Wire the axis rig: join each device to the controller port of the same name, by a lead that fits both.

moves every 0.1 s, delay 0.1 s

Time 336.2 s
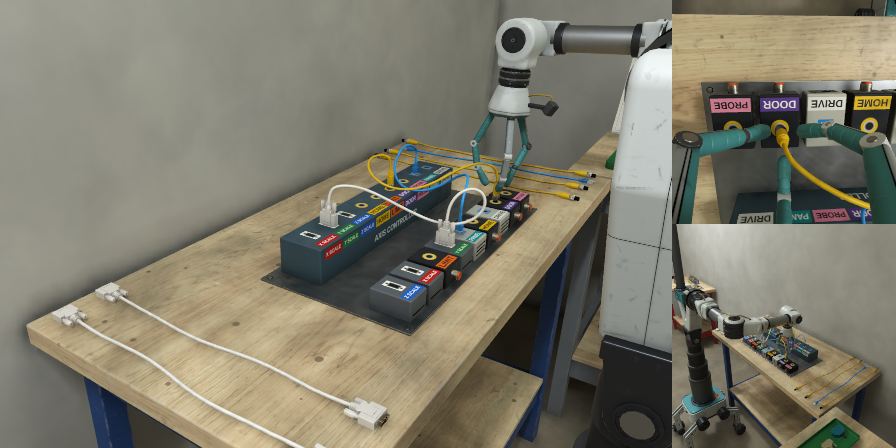C524 R588606549495600497409494458034t500477700i520511700m480512700e666529501

hold
R500498498501500499500
hold
hold
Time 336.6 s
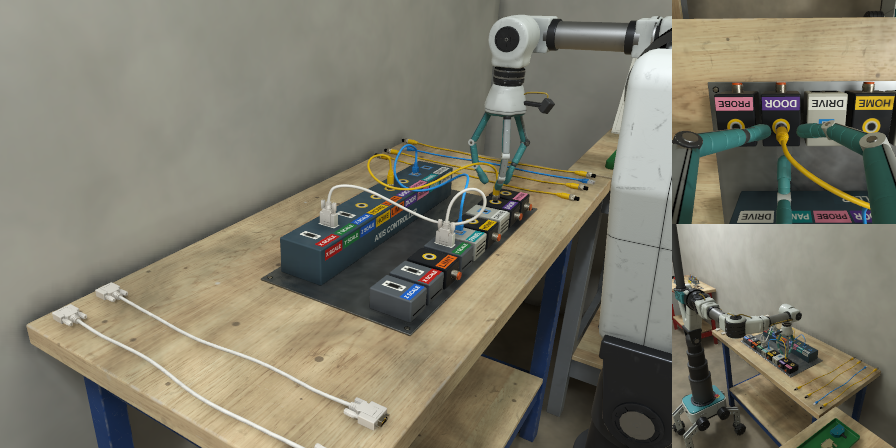C524 R588605549500600500409500458034t500477700i520511700m480512700e665528502

R501499499t500503500i497499500m503498500
R502499499t500509500i492496500m508495500
Rt500513500i489494500m511494500
Rt500505499i493496498m507496498
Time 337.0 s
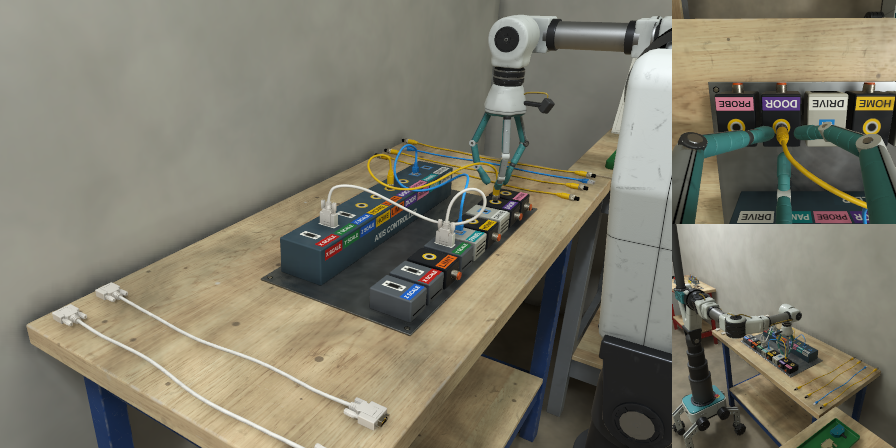C524 R588605549500600500409500458021t500483700i515509700m485508700e665528502

Rt500518493i477487490m523487490
Rt500501500i499499500m501499500
Rt500512496i485491494m514492494
Rt500524489i470483484m529483484
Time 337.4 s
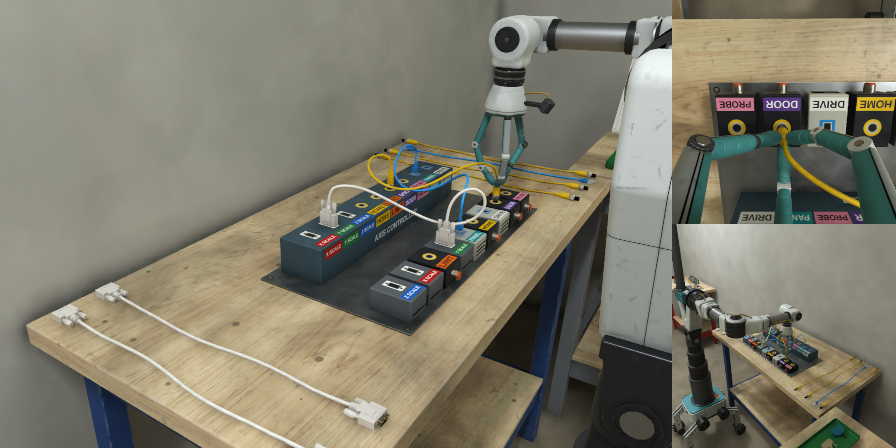C524 R588605549500600500409500458006t500490699i508505698m493504698e665528502

Rt500529486i465480479m535480479
Rt500525489i468482482m531482483
Rt500523490i469482483m530482484
Ri470482484m529483485
Rt500522491i471483484
Rm528483485
Rt500521491i472483485
R501499499i472484485m527484486
R502500500
R502502501
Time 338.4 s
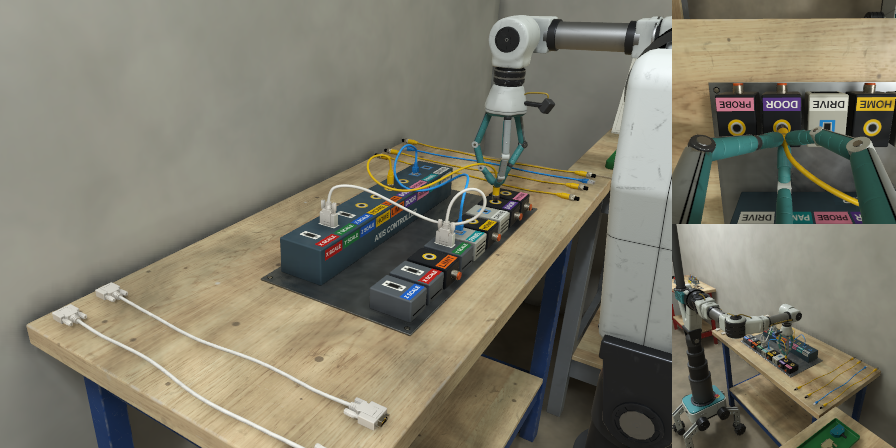C524 R588605549500600500409500458002t500493697i507504698m494504698e665528502

R503504501
R502508500
R502511500
R502514499t500521491i471483485m528483485
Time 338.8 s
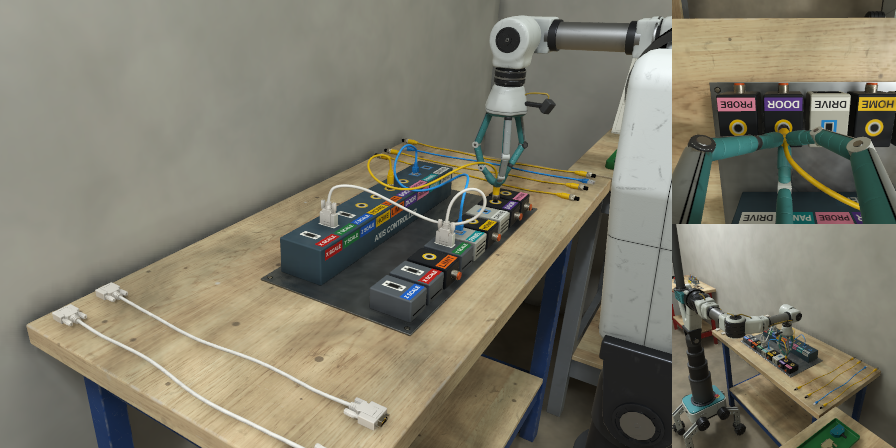C524 R588605549500600500409500458002t500493697i507505698m494504698e665528502

R502517500t500522491i470482484m529483484
R502518500t500523490i469482483m530482483
R502518501
Rt500526489i467481482m532481482
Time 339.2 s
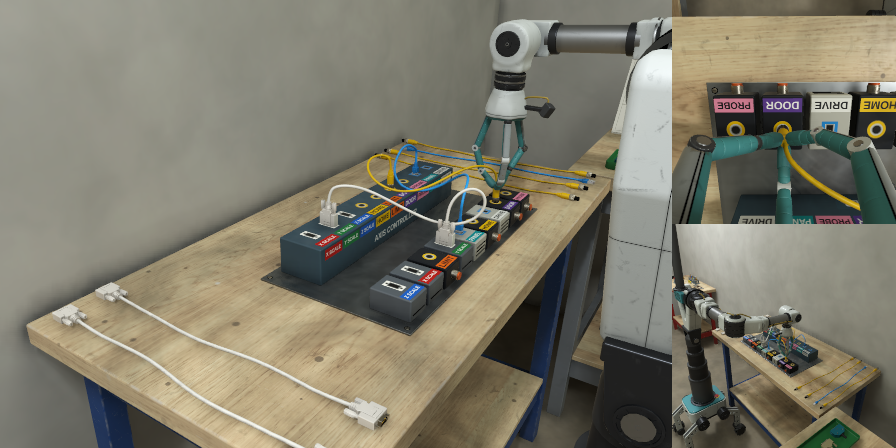C524 R588607549499600501409500458002t500493697i507504697m494504697e665528502

Rt500529487i463479480m535480480
Rt500532485i460477477m538478477
Ri459477476
hold
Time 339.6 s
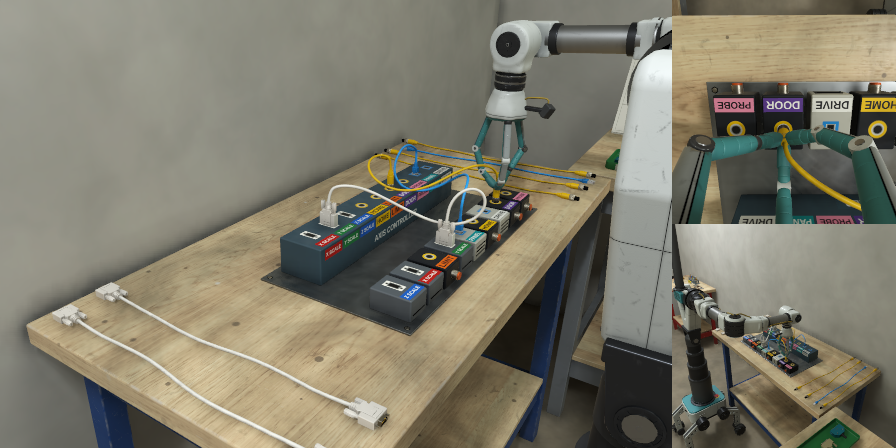C524 R588607549499600501409500458001t500493697i508504696m495503696e664528503

Rm538478477
Ri459477477
R501511499t500521491i470484486m527485486
R501507499t500501499i493497498m504498498
R500504499t500487502i510506503m488507503
R500502499t500485503i513509504m485509504
R500500499t500486503i515510505m484510504
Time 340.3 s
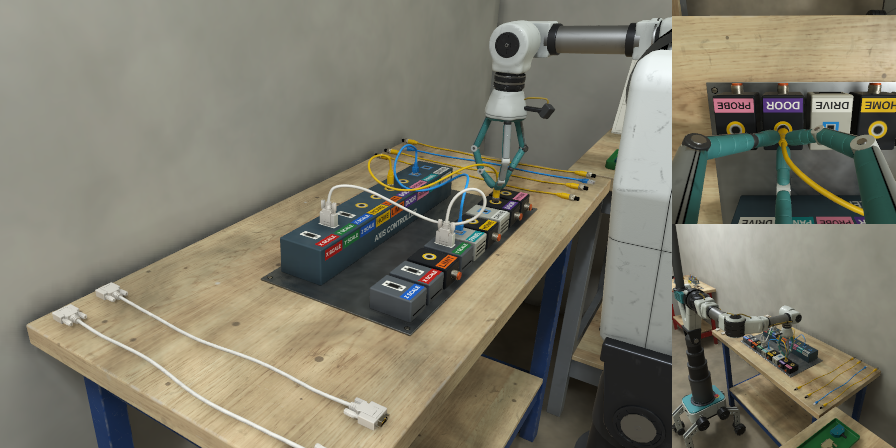C524 R588608549500600500409500458013t500484698i509504696m489506698e664528503

R499497498t500496501i507505502m494504501
R499494497i500500499m500501500
R500493497i498499499m502499499
R501491498t500501500m502499500
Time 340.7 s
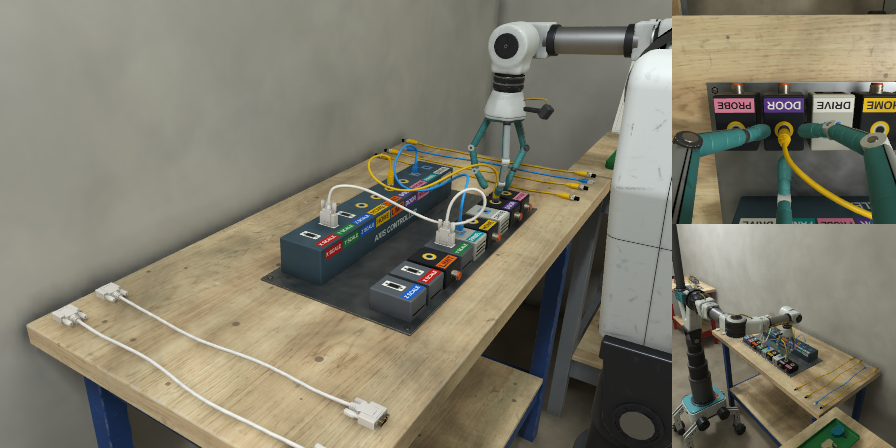C524 R588608550500600500409500458034t500477700i520512700m479512700e664528503

R502489499m501499500
R502491499
hold
hold
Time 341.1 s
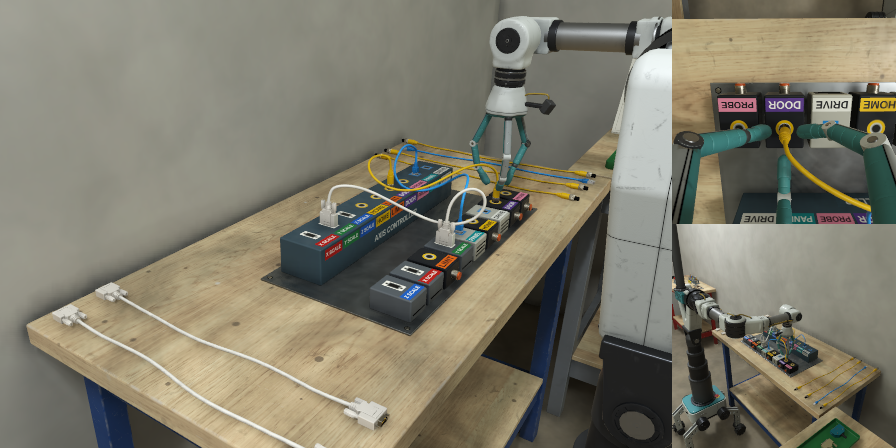C524 R589605550500600500409500458032t500477700i520512699m481511700e665528502

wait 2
Rt500495500i504502500m495503500
R500498498t500489500i509505500m491505500
Rt500485500i513507500m487507500
Rt500484500i515508500m486508500
